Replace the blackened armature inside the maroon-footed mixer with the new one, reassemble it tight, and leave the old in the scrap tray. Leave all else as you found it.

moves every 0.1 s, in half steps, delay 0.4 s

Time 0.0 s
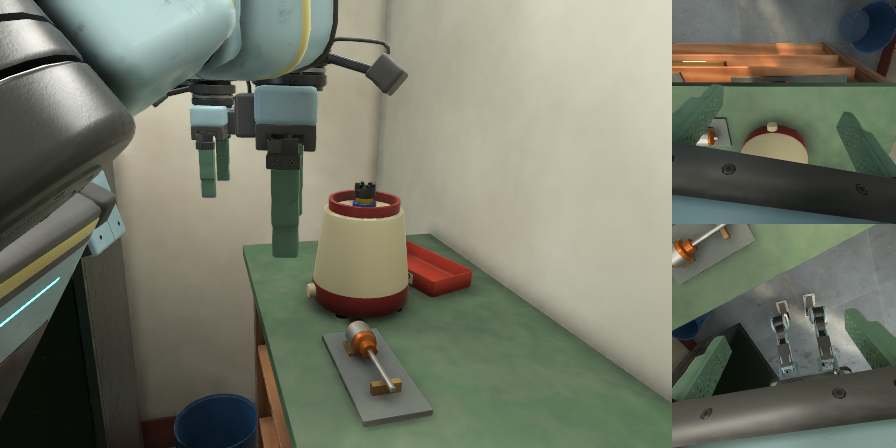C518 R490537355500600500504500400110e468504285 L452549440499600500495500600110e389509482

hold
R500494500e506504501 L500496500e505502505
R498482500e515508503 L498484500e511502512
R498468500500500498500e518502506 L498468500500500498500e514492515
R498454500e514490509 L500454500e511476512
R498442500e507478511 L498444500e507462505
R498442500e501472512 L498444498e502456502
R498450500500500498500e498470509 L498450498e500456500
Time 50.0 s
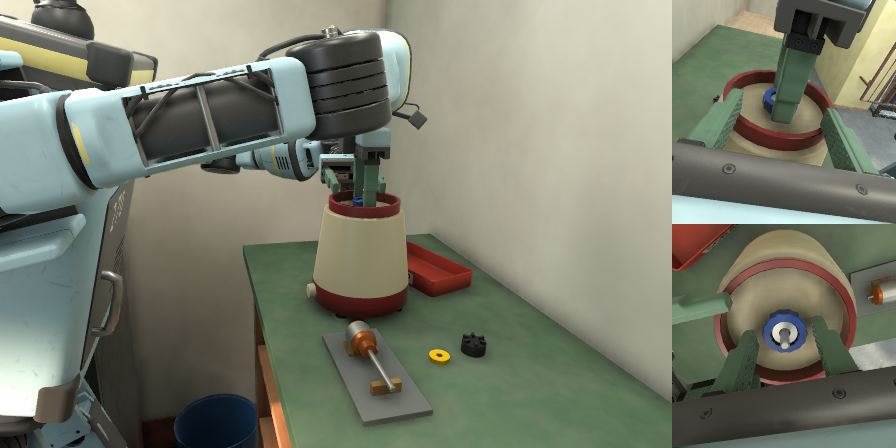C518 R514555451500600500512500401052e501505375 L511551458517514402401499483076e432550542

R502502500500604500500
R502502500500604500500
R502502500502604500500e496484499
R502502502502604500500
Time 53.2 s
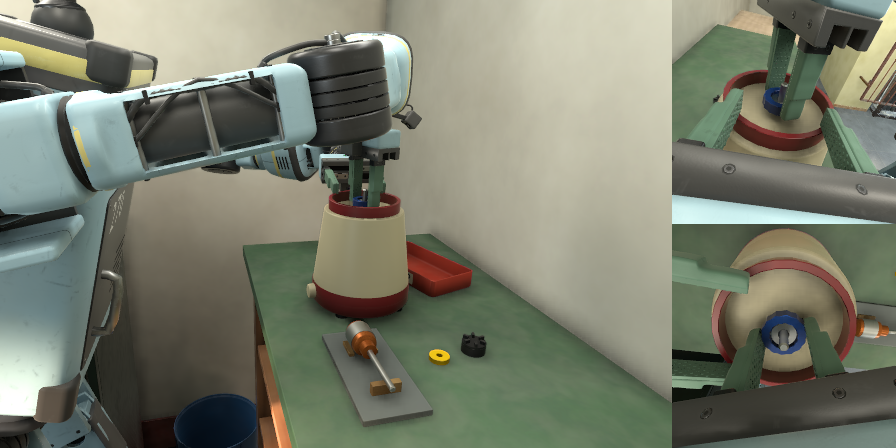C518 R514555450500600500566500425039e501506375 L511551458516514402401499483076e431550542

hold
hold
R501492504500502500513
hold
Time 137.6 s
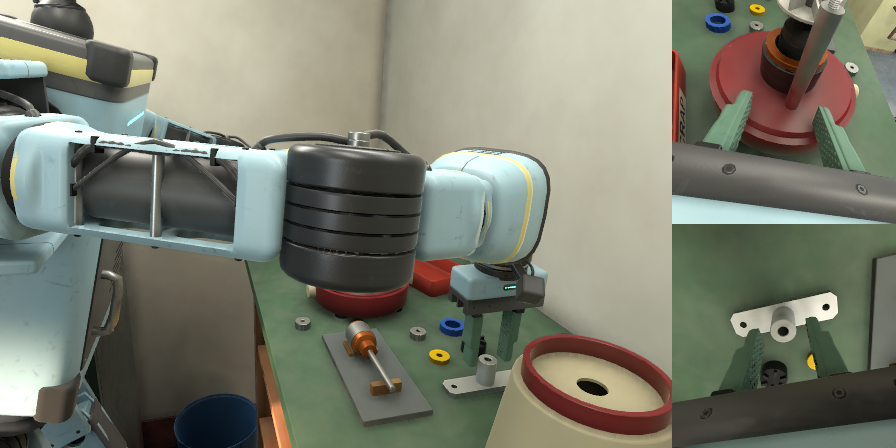C518 R553589388500600500404500473040e503525331 L511586464514545412401499484060e432553541

R452448580500504502500
R452450578e505466548
R452450578500504500500
R452450578500504500500
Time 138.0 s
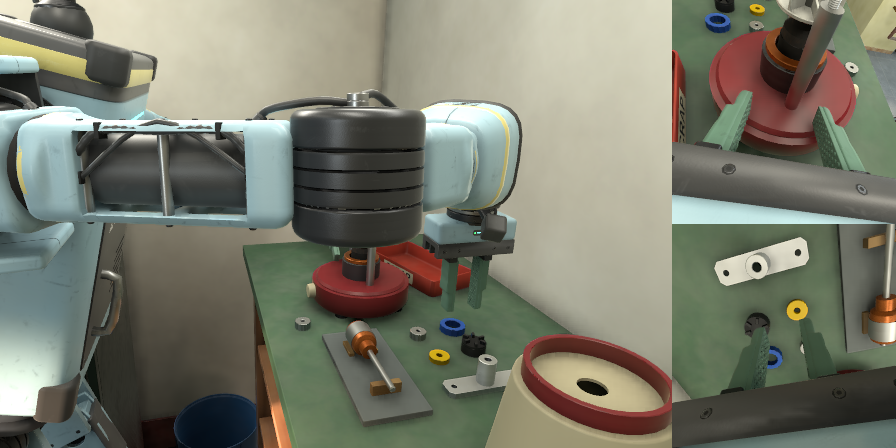C518 R545576402500600500403500475031e504519335 L511586464514545412401499484060e432553541

R452448580500504500500
R454450580500504500500
R454448580500504500500
R452450578500504502500
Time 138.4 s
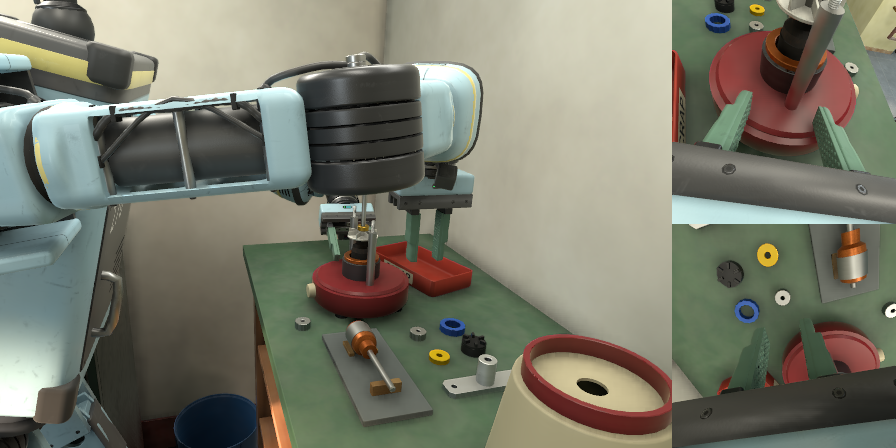C518 R534565419500600500402500478031e505512346 L511586464514545412401499484060e432553541

R454450578
R457454573500504500500
R466462557
R478476538
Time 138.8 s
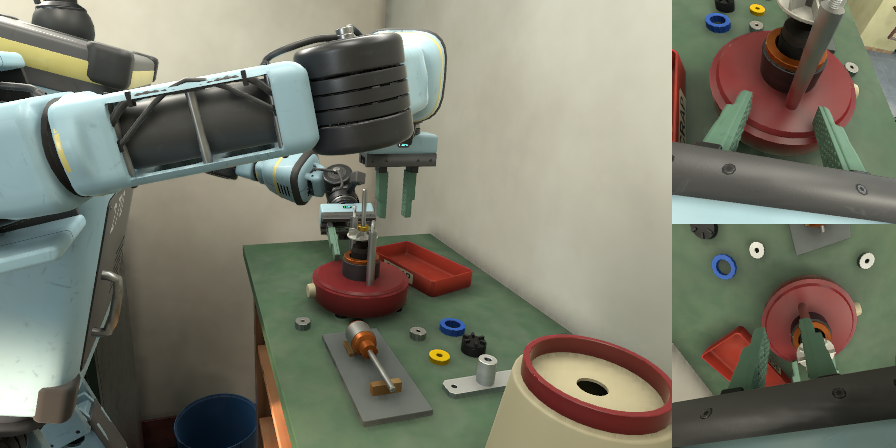C518 R524554436500600500402500481031e504506360 L511586464514545412401499484060e432553541

R492490518
R499498506
hold
hold
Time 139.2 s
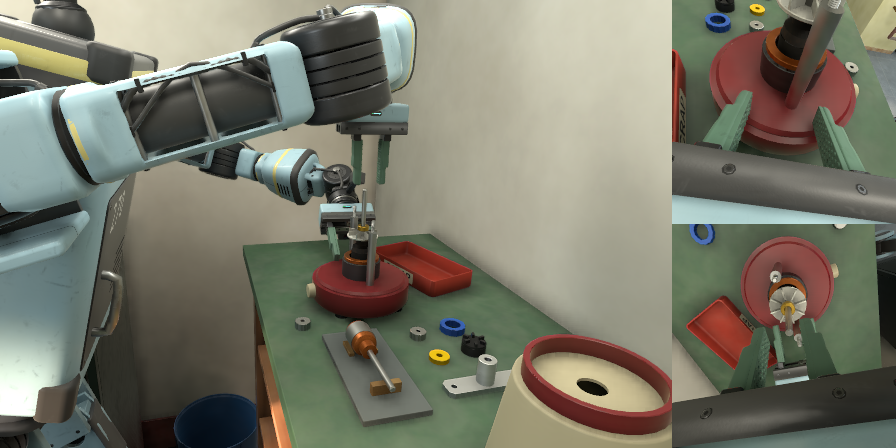C518 R515545449500600500401500483031e500500374 L511586464514545412401499484060e432553541

R502518500
R502536500
R504548499
R504546501
R502538502
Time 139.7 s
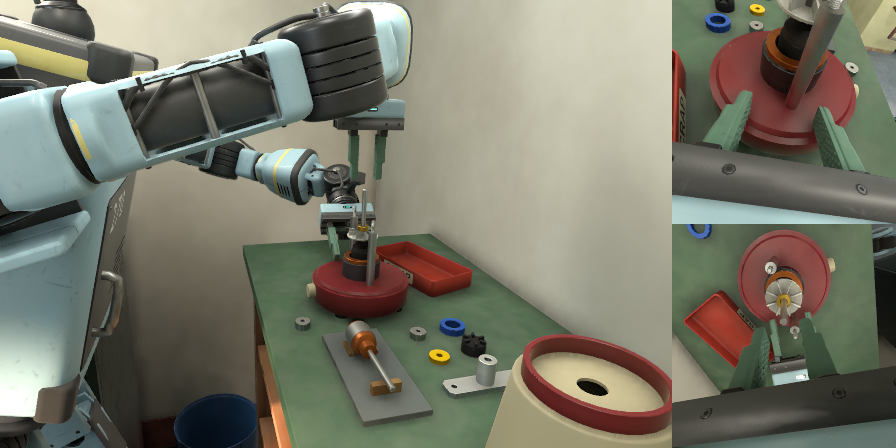C518 R514544451500600500401500483031e499500376 L511586464514545412401499484060e432553541

R500526502
R500516500
hold
hold
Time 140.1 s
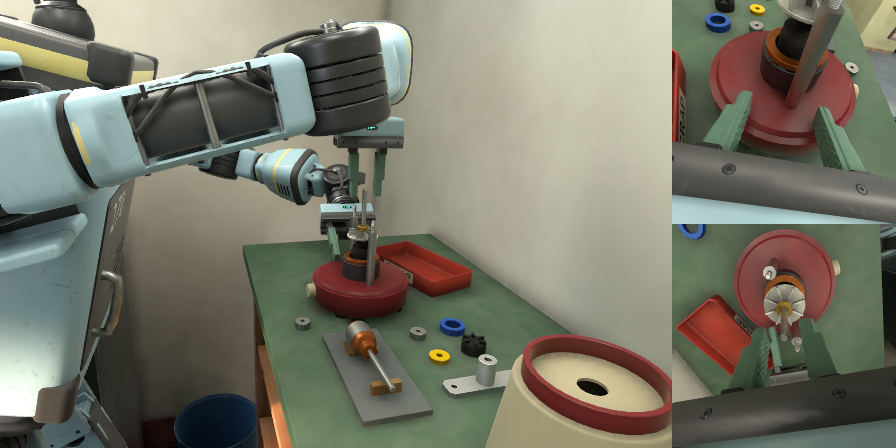C518 R515552451500600500401500483031e501504376 L511586464514545412401499484060e432553541

R502500502500500500469
hold
hold
hold
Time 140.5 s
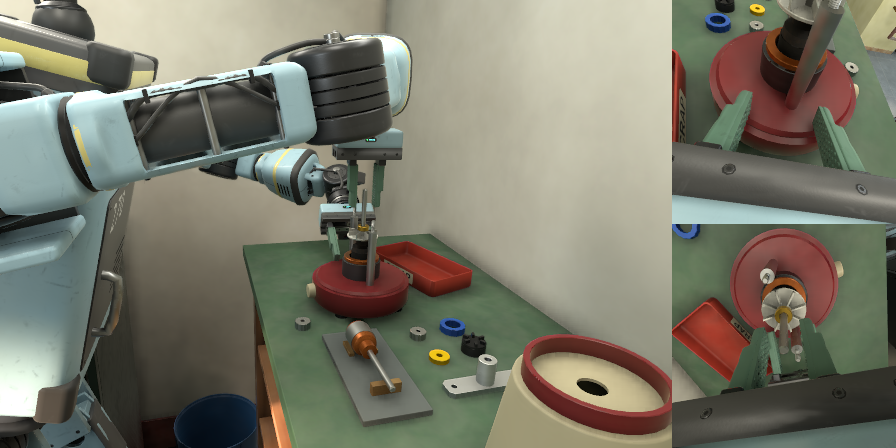C518 R514556450500600500401500483031e501506375 L511586464514545412401499484060e432553541

hold
hold
hold
hold
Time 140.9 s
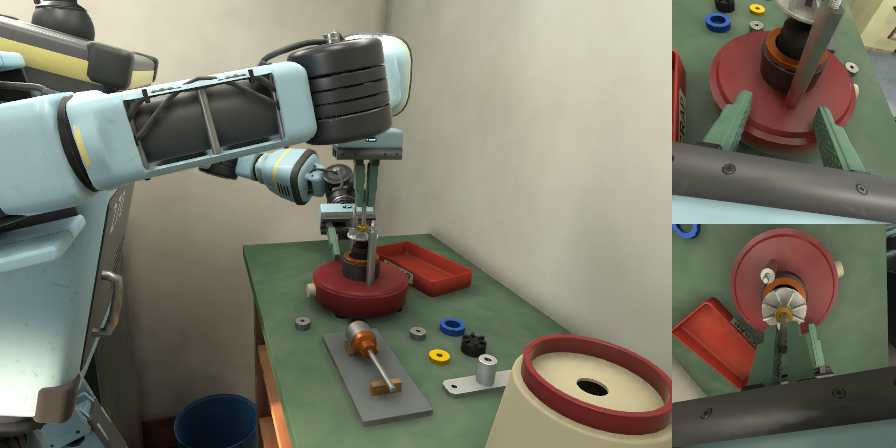C518 R514556451500600500401500483008e501506375 L511586464514545412401499484060e432553541

R502490502
R502476502
R502458502
R500444500
R500430500 L497508505
R502420502 L496494509
R502414502 L497468507497500497500
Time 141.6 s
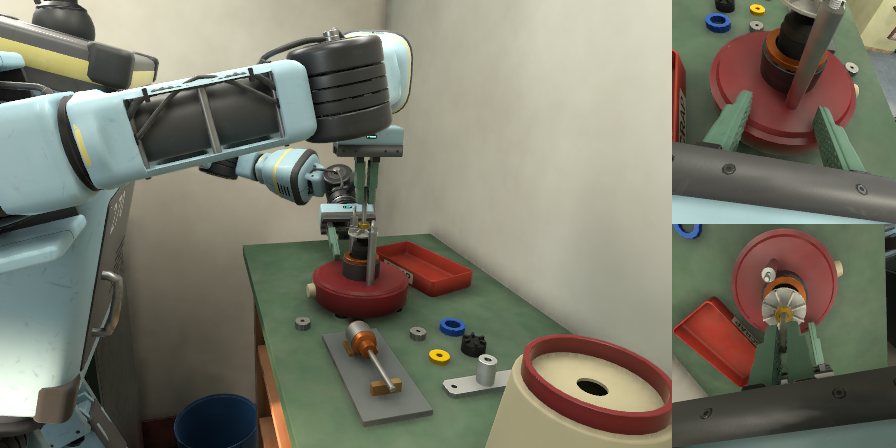C518 R514554451500600500401500483007e501505375 L511586464514545412401499484060e432553541

R500416500 L500442502488500494505
R498434500 L500430492478500495500
R500456500 L502428481472500494500
R502478500 L503428479468500495500
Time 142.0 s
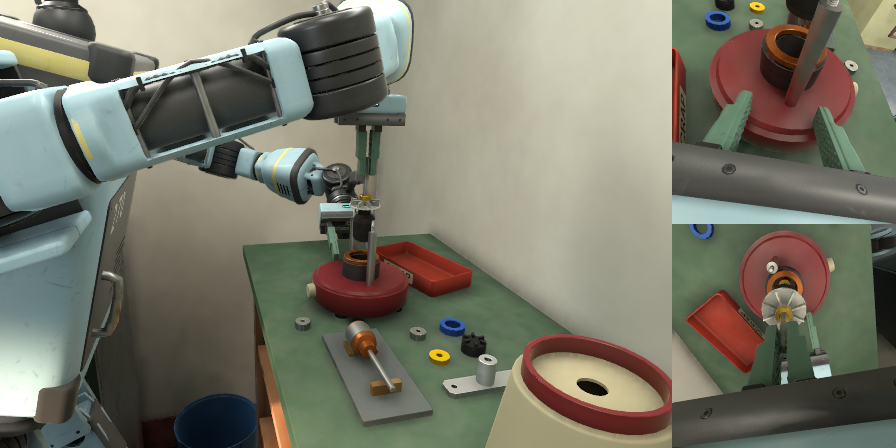C518 R515540451500600500401500483007e499498377 L511586465514546412401499484060e431552541

L503426479466500493500e501510494
L503428479466500493500
L502432481470500494500
L501450487477500497500
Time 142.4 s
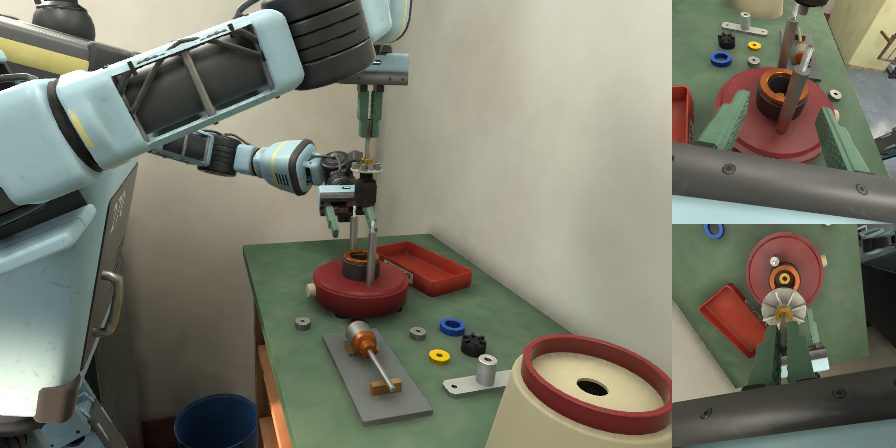C518 R514525451500600500401500483007e495491379 L511572464516533407401501483065e430552542

L502466491483500498500
L501484496
hold
hold
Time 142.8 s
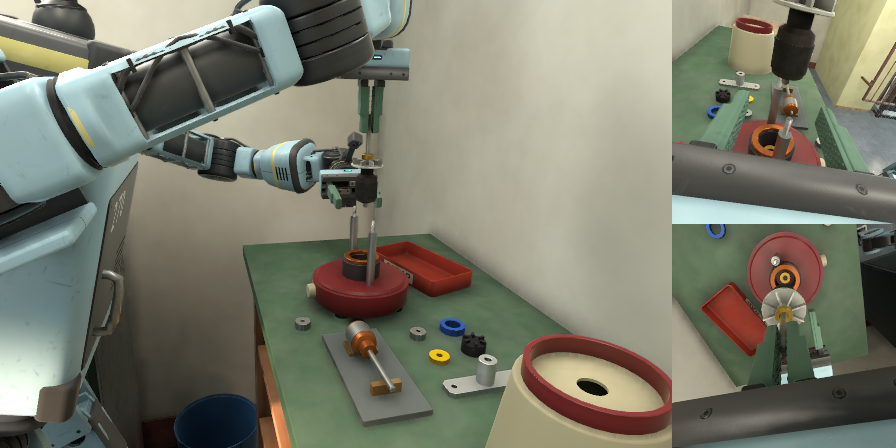C518 R515524451500600500401500483007e495491379 L511556459517509402401501483065e430555541

hold
hold
hold
R498500500 L500502498
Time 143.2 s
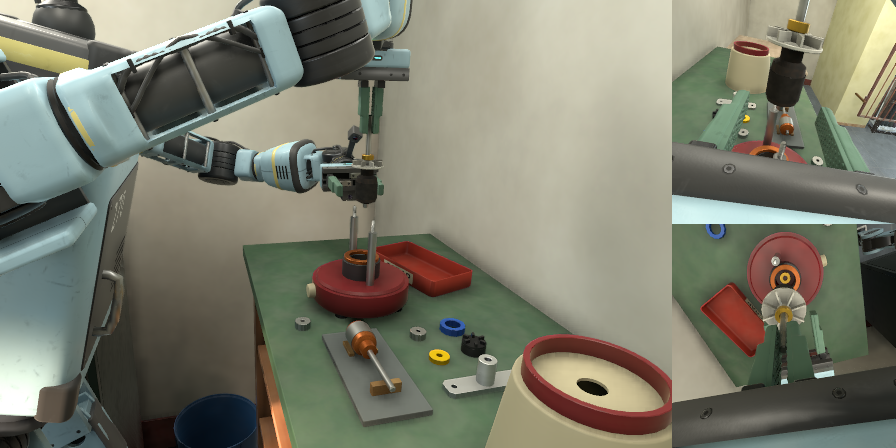C518 R515524451500600500401500483007e495491379 L512552458517502401401501483065e430556540

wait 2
L500502500
hold
L500500498
L503492485498500498500
L506486472496500499500
R500498498 L508488461
L507496459
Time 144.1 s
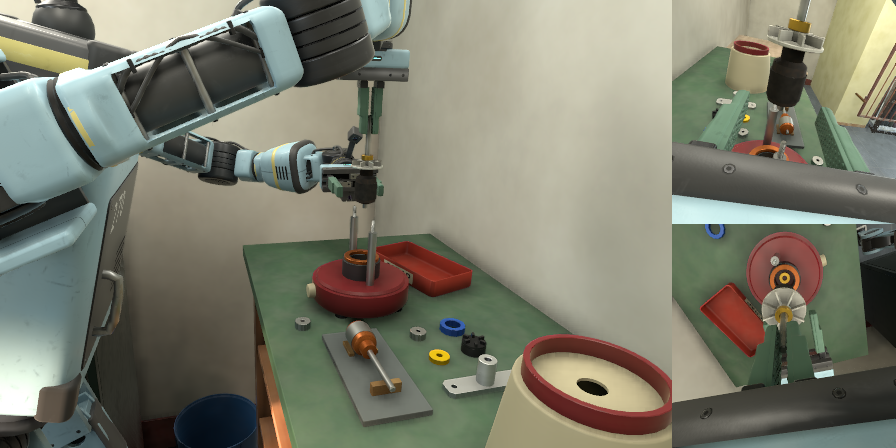C518 R514525451500600500401500483007e495491379 L512552458517502401401501483065e430556540

L505500466
L503500477
L502500489
L501500496
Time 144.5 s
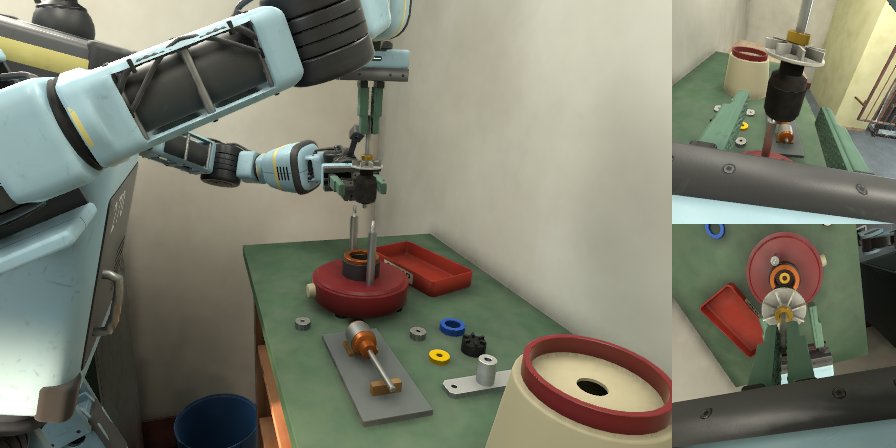C518 R514525451500600500401500483007e495491379 L513550453517500401401501483065e433557538

hold
L500500500500500500460
L500500500500500500460
L500500500500500500460
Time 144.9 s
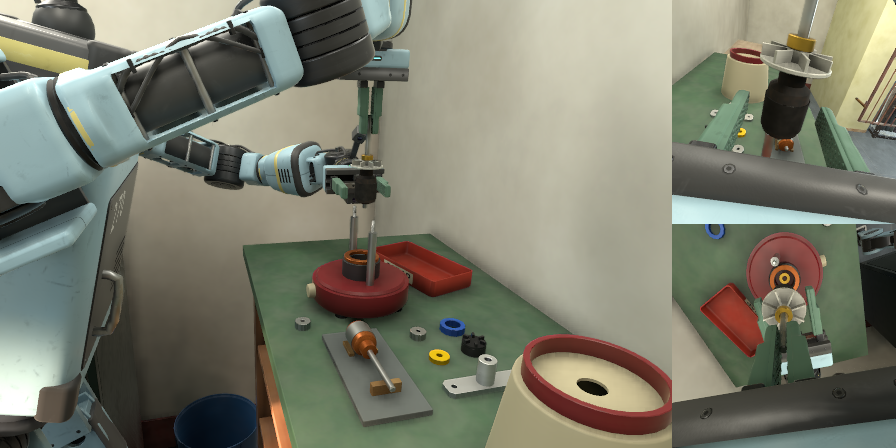C518 R514525451500600500401500483007e495491379 L514550448517500401401501483065e435558536

L500500500500500500460
L500500500500500500490
L500500500500500500490
L500500500500500500490
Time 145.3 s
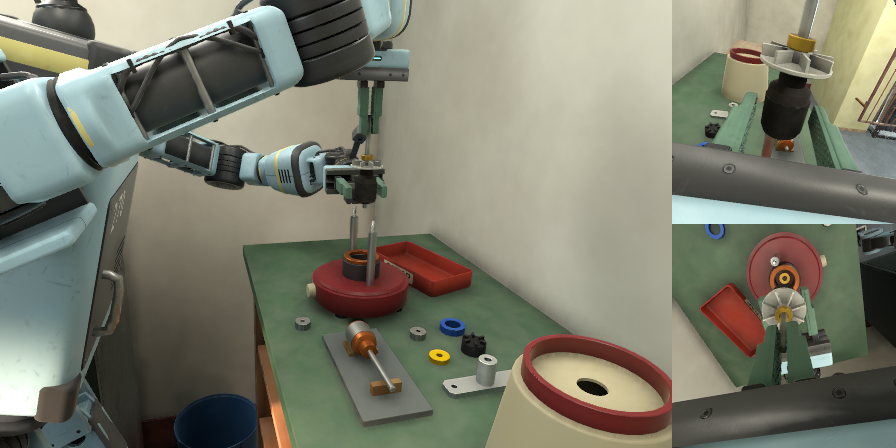C518 R514525451500600500401500483007e495491379 L514550447517500401401501483044e435558536

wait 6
L500498500
hold
hold
R498502500500500500540
R498502500500500500540
R500500500500500500540
R500500500
hold
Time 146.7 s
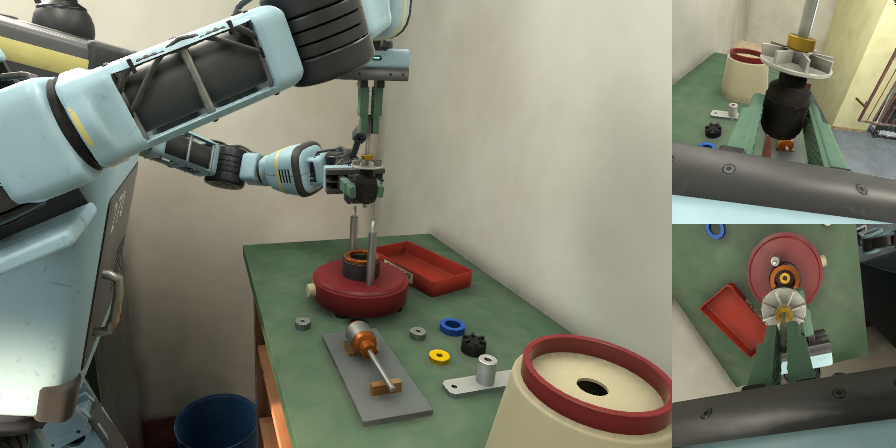C518 R514524451500600500401500483007e495491379 L514550447517500401401501483038e435558536

hold
R500504500500500500519
R500512500
R500522500
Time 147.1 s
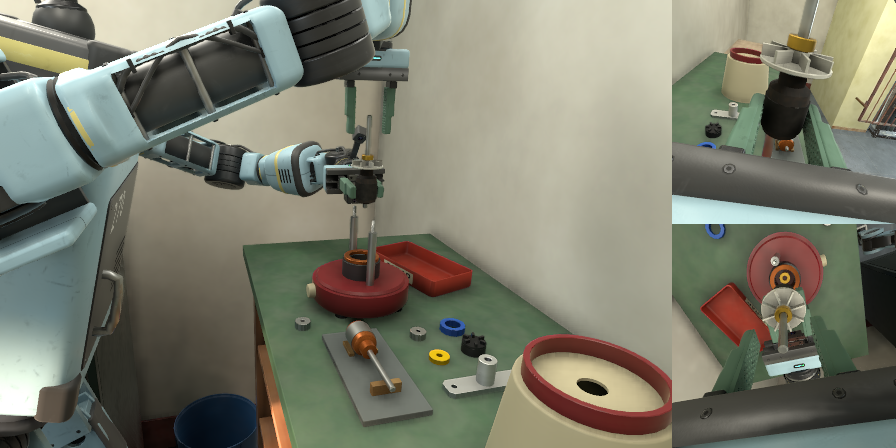C518 R514525451500600500401500483050e495491379 L514550447517500401401501483038e435558536

R500528500
R502532500
R500536498
R500536498
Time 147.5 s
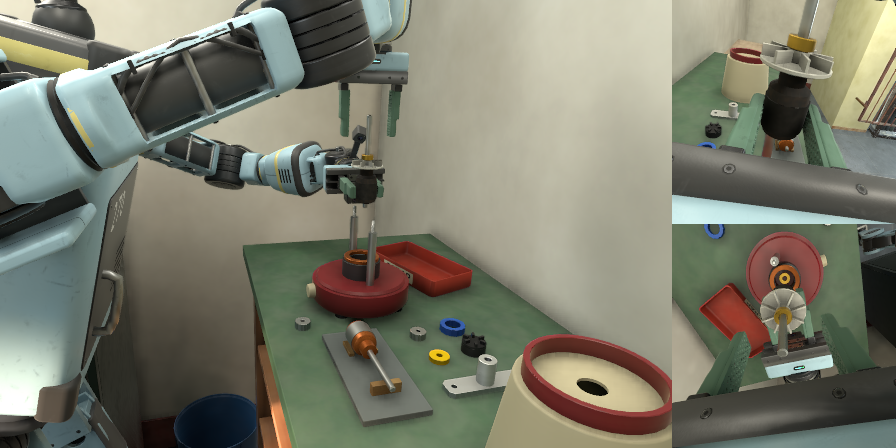C518 R514526451500600500401500483069e495491379 L514550447517500401401501483038e435558536

R500530500e505508495
R500520500
hold
R500502500 L498498500
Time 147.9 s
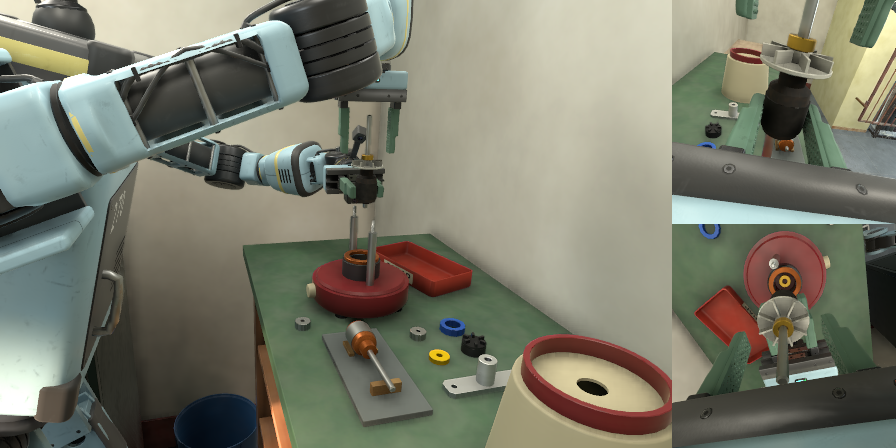C518 R514534451500600500401500483069e497495378 L514550447517500401401501483038e435558536

R500500500500500500460
R500500500500500500460
R498500500500500500460
R500500500500500500490
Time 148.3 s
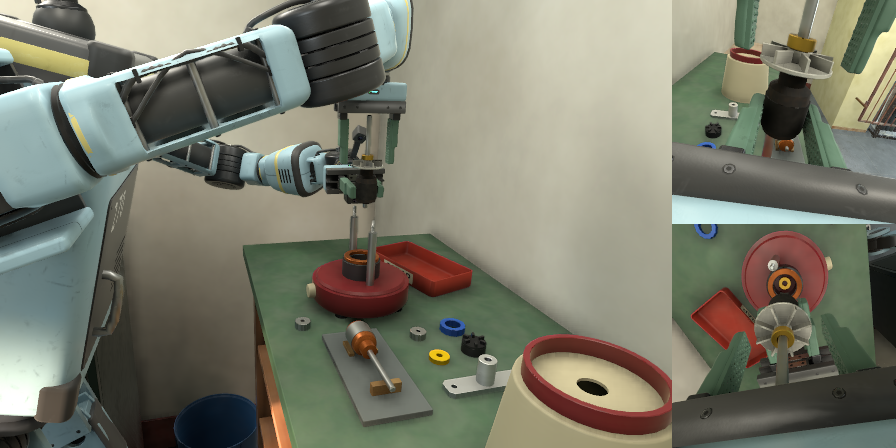C518 R514537451500600500401500483069e498496377 L514550447517500401401501483038e435558536

R500500500500500500490
R500500500500500502490
R498500500500500500490
R498500500500500500500
hold
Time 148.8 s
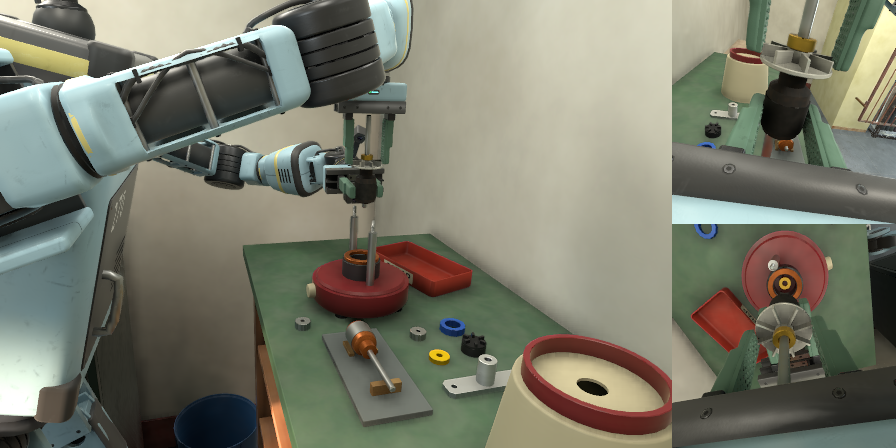C518 R514537451500600500401500483051e498496377 L513550447517500401401501483038e435558536

hold
R500500500
hold
hold
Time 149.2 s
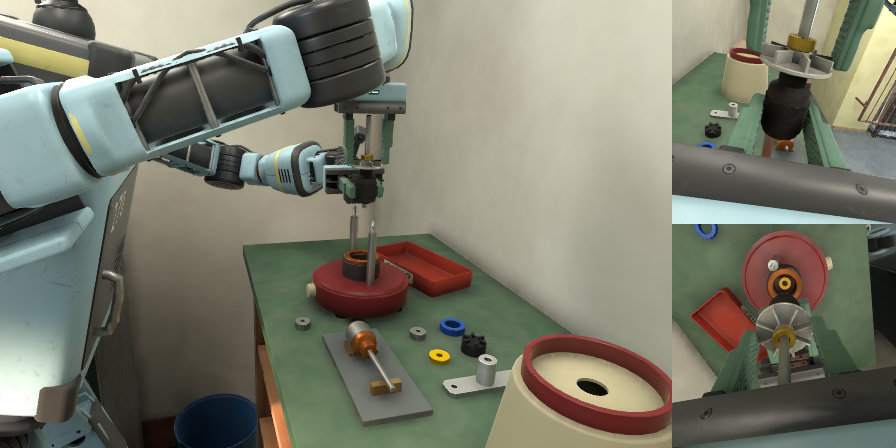C518 R514537451500600500401500483051e498496377 L513550447517500401401501483038e435558536

R500492500
R500482500
R500472500
R498464500
R500448500
R500436500
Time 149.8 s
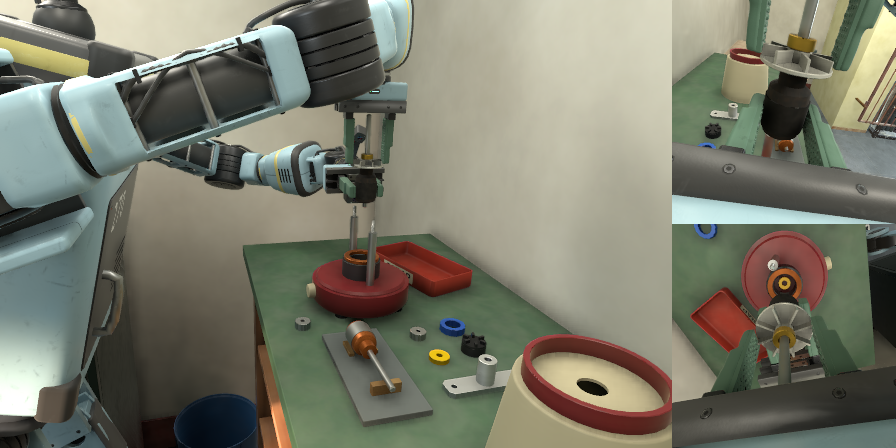C518 R514537451500600500401500483051e498496377 L514549447517500401401501483038e435558536

R500432500
R500434500e474460514
R500434500e471456515
R502436498e471458517
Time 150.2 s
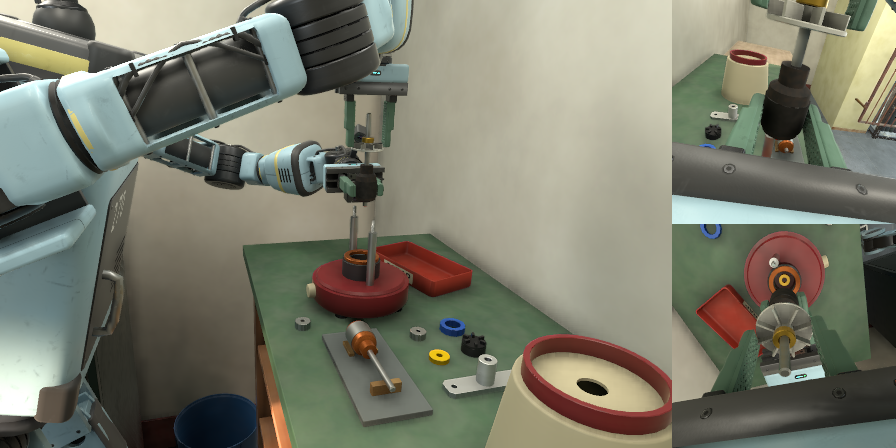C518 R514528451500600500401500483051e496493378 L514549447517499401401501483038e435558536

R514452489
R529468481 L503498503
R543484472 L508494517
R546492469 L516490535
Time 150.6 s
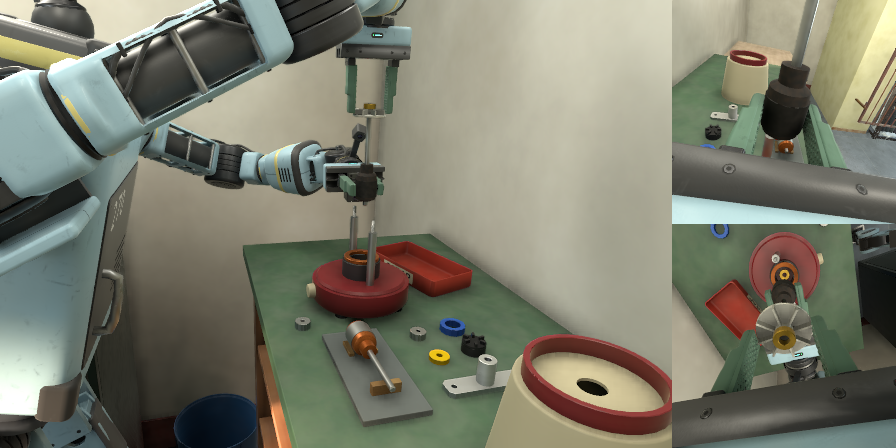C518 R514515451500600500401500483051e491485381 L514549447517500401401501483038e435557536

R538496475 L527490557505500503500
R523498485 L531496567514500507500
R511498493 L528514561530498514500
L523534548543498519500
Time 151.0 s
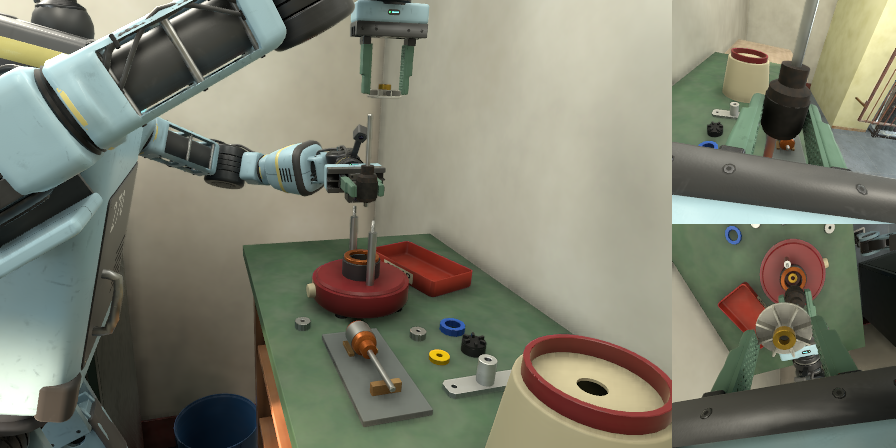C518 R521508446500600500401500483051e489481382 L515549450517500401401501483038e435557536

L519542541548496520500
L519544541550496522500
L518546543552494521500e524436499
L518544543552492521500
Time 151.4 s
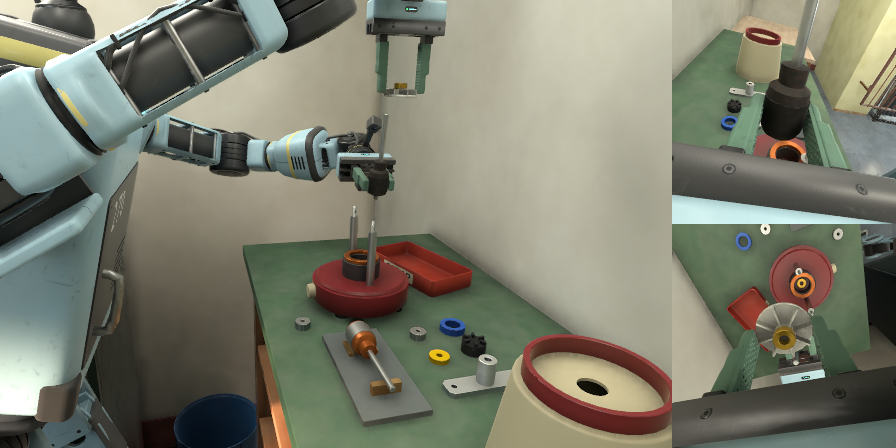C518 R526508443500600500401500483051e489482382 L521551463517517403402496482038e437550538

L518542545551492519500
L518542545551490519500
L516542546551490517500
L517540547551490517500
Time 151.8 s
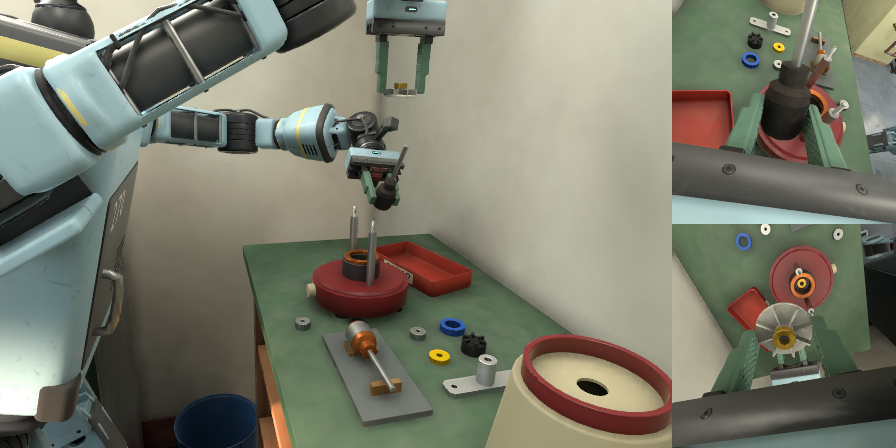C518 R526508443500600500401500483051e489482382 L525561472514554417404489476038e442537538

L517538549551488515500
L517536547553488515500
L517536547552488513500
L516534546550488511500
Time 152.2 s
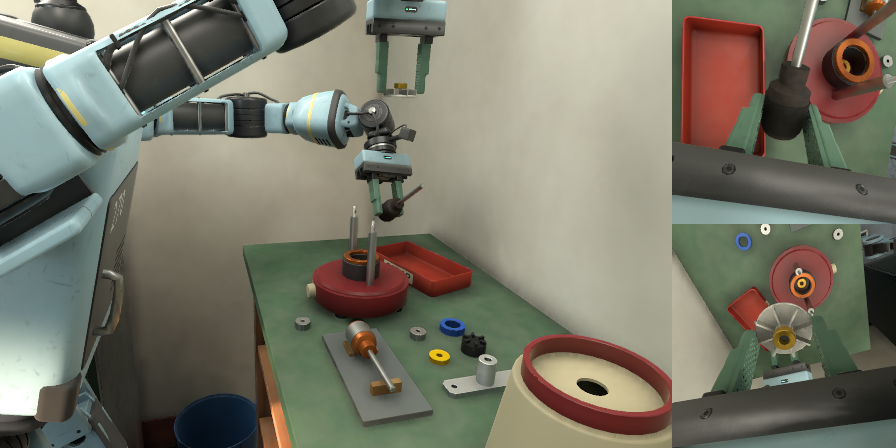C518 R526508443500600500401500483051e489482382 L529571482510583445407487464038e448527534

L513526540543488509500
L510516528532492505500
L505508515517496502500
hold
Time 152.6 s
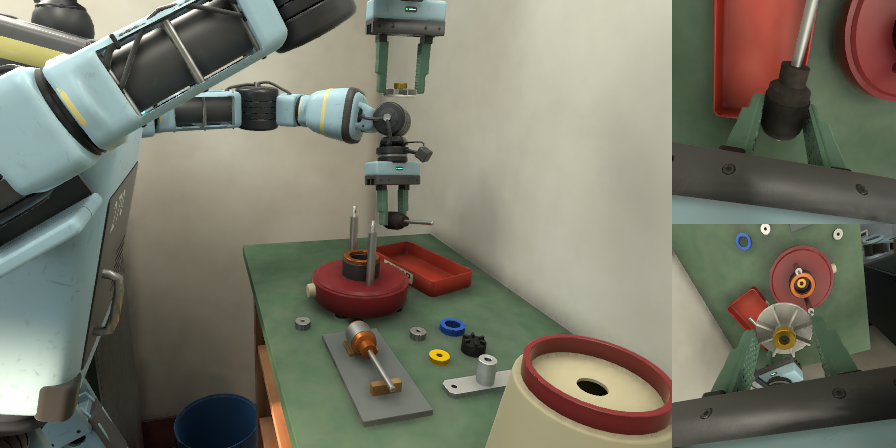C518 R525508443500600500401500483051e489482382 L533579492503598481412494452038e456521526

hold
hold
L512508481
L523518466498500500500
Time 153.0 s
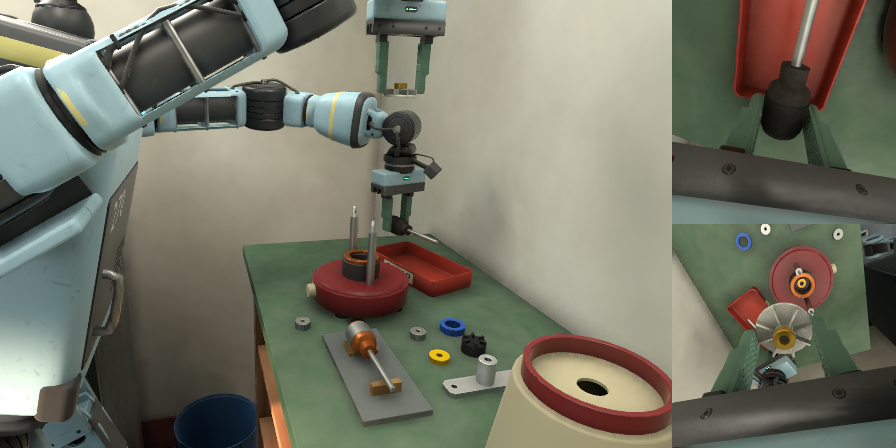C518 R526508443500600500401500483051e489482382 L535582498500600501415501447038e461519520

L523538466
L517552476
L510554488
L503546497
L500532500
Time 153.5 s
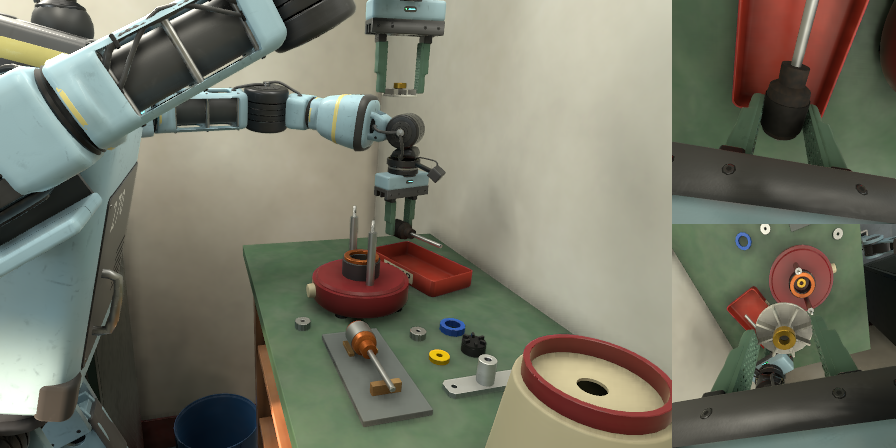C518 R525508443500600500401500483051e489482382 L537584494500600500415500447038e463521516

L500520498
hold
hold
hold
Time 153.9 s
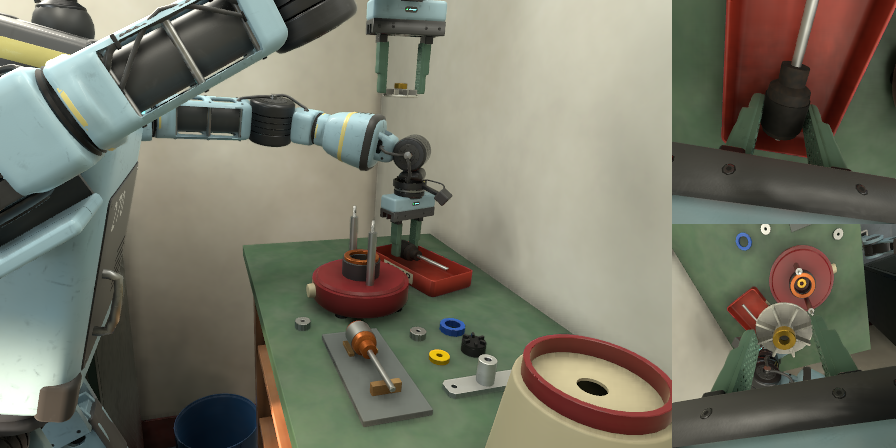C518 R526508443500600500401500483051e489482382 L540595491500600500415500447038e466527511

L498498502
hold
L500500500
hold
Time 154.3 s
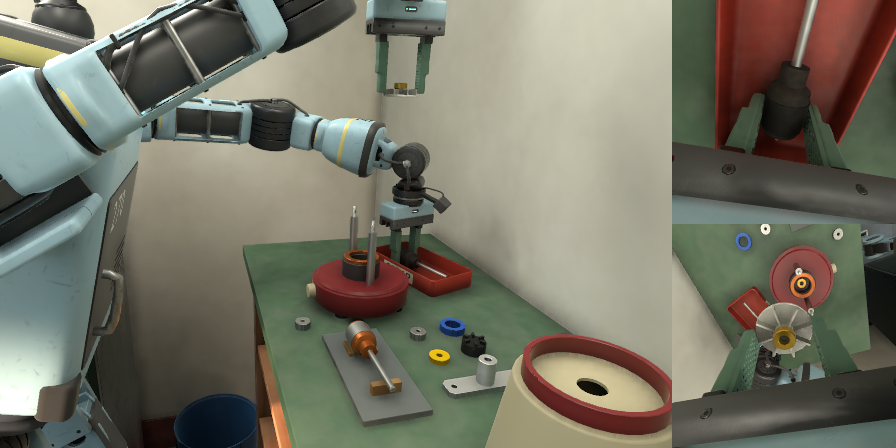C518 R525508443500600500401500483051e489482382 L540598491500600500415500447038e466529510

L500502498
hold
hold
L500500500
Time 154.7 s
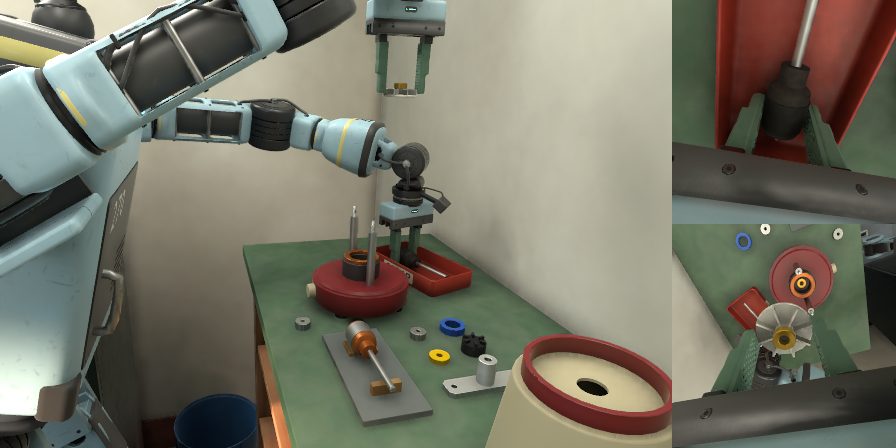C518 R525508443500600500401500483051e489482382 L539598491500600500415500447038e466529510

L500500500500500500513
hold
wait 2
L500498500
L500484500
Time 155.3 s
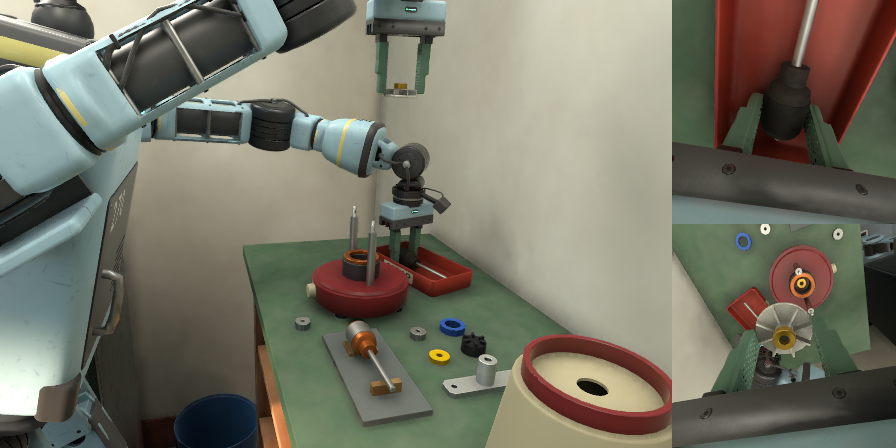C518 R525508443500600500401500483051e489482382 L539598491500600500415500447047e466529510

L500466500
L494446499500502500500
L481436496498504500516e488456527
L454448496498508500500
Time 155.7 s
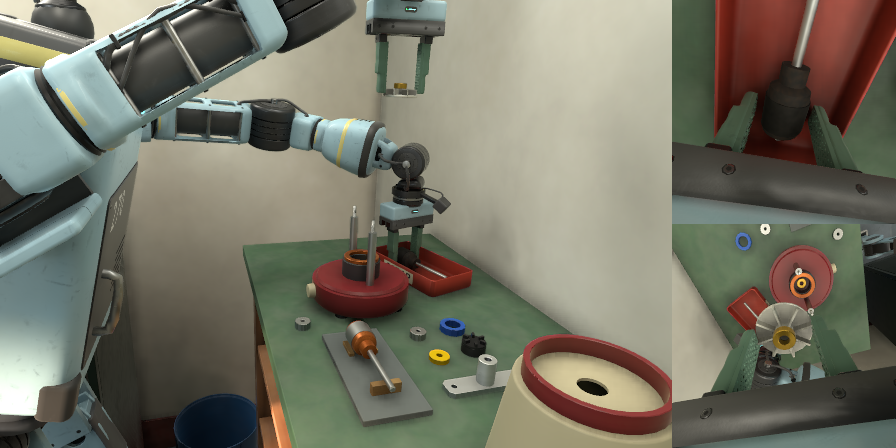C518 R525508443500600500401500483051e489482382 L539598491500600500415500447051e466529510

L425470492500510500500
L406484490500514500500
L397484488500516500500
L391486487500516502500
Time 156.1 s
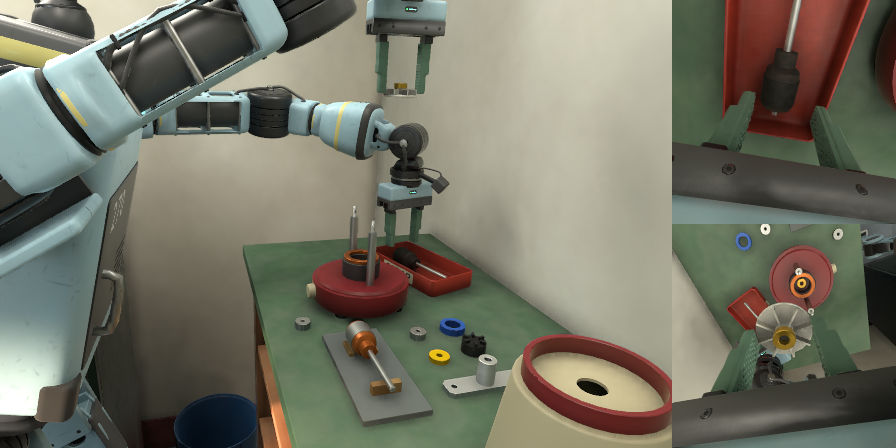C518 R526508443500600500401500483051e489482382 L537586491501600499414500449062e464522514

L388486486500516502500
L394488483500514502500
L401488477500514500500e455486537
L408492465498512500500e468486523
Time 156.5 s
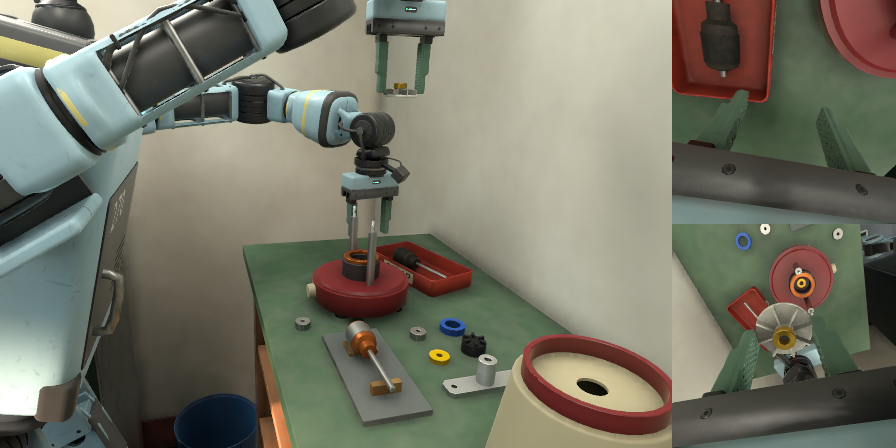C518 R525508443500600500401500483051e489482382 L516583489501600500409501458067e453517529

L417496451498510502500
L432498433500508502500
L445500420
L457504407
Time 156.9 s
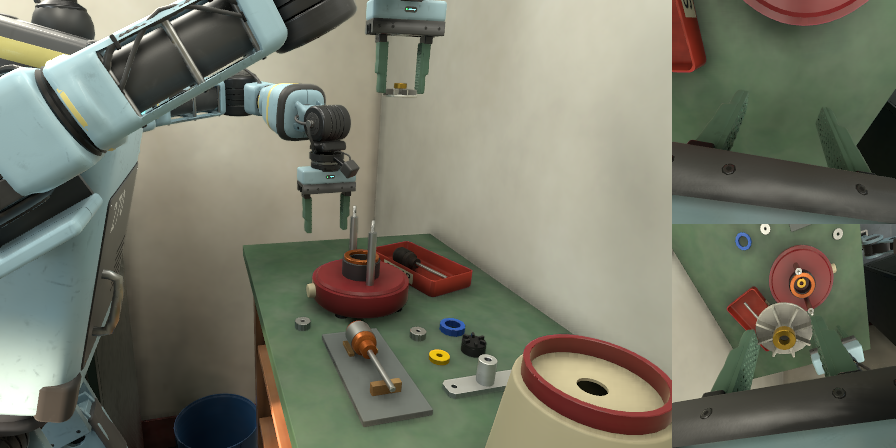C518 R525508443500600500401500483051e489482382 L494580484501600500405501468067e442514540

L465506399498502500500
L478506394e566496430
L491506393e570494417
L505504394
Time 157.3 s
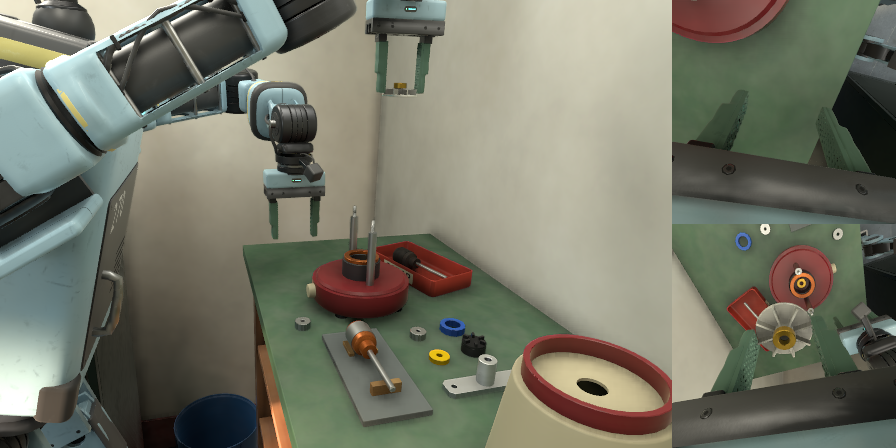C518 R525508443500600500401500483051e489482382 L480580470501600500404501472067e443513539

L515504394
L528502397
L539502399500500500500
L551502407
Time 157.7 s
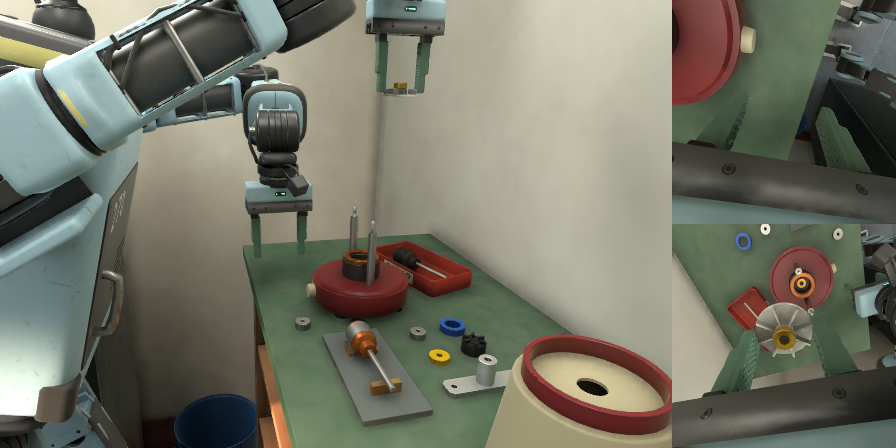C518 R525508443500600500401500483051e489482382 L476581447500600500404500473067e457512524

L559502413
L569502425
L579500433
L587500442
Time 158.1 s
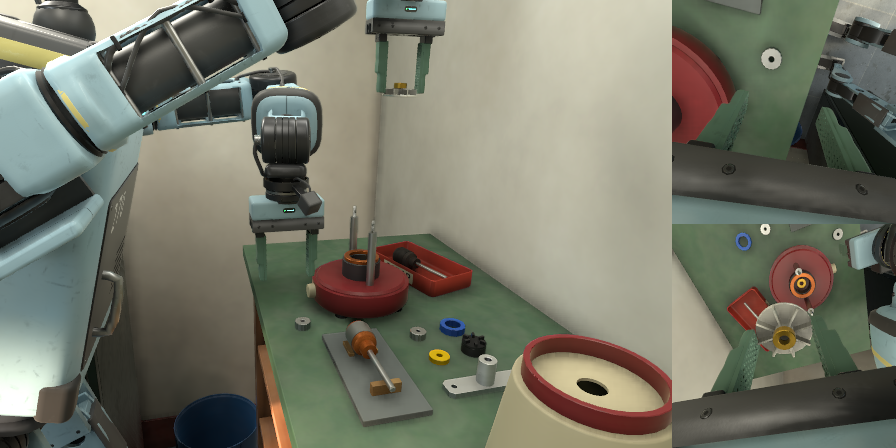C518 R525508443500600500401500483051e489482382 L482581426500600500404500473067e468513504

L591500449
L579500460
L557500473
L532500487
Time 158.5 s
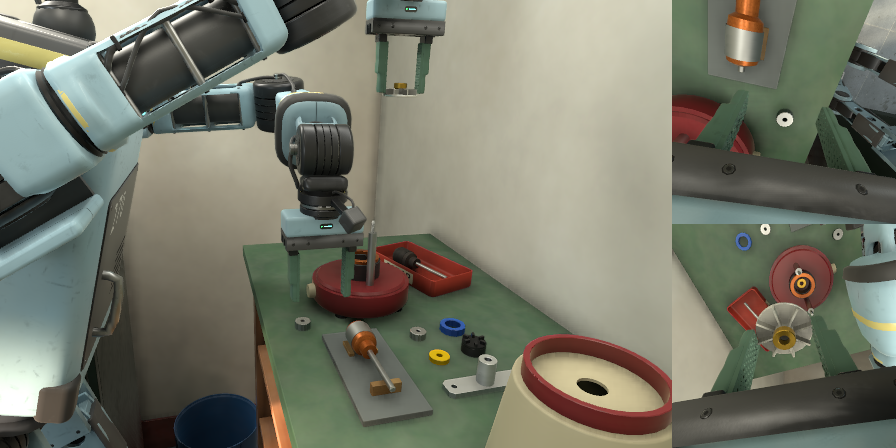C518 R525508443500600500401500483051e489482382 L498582409500600500404500473067e473516485

L514498499
L505498503500500500500
L502500502
hold
